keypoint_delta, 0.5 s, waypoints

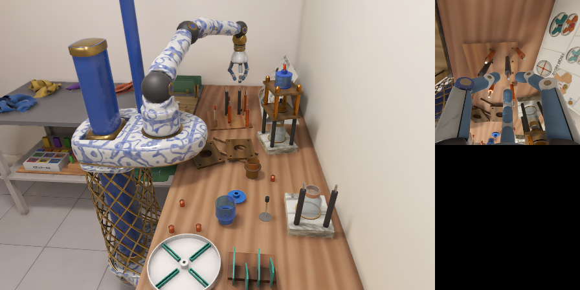R 110 550 1544, 1 100 0, 90 -2 -43, 32, tips 0 -24 146, 21 12 146, -21 12 147. Base. Camera 762, -1 53 85, 100 1 0

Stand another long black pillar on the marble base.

R502540490496500501504500497t500500500i500500500m500500500 B499499500
